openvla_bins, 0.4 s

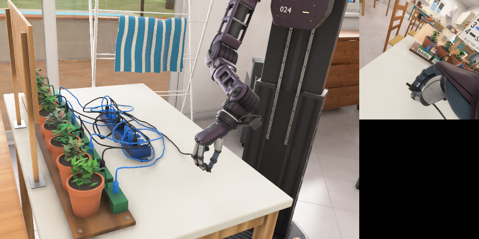R 71 121 913, -9 97 24, -91 1 -40, 10, tips 12 28 104, 20 51 105, 5 50 105, -8 36 47, -18 35 42. Base. Camera 536, 9 -91 -40

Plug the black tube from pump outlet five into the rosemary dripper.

120 104 140 146 76 114 0 129 130 127 128 128 128 128 128 128 128 128 128 128 128 128 128 128 128
